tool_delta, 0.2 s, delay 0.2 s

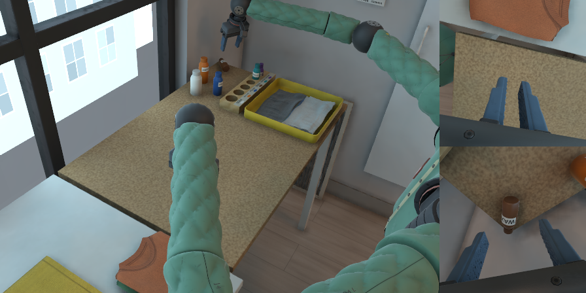R 91 743 1656, -13 96 26, -84 3 -54, 66. L -22 709 714, 0 100 0, -85 0 52, 16. Base. Camera 1661, 4 62 79, 100 -6 0

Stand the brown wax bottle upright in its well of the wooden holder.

R494500506503499520500 L500500500 B500500500
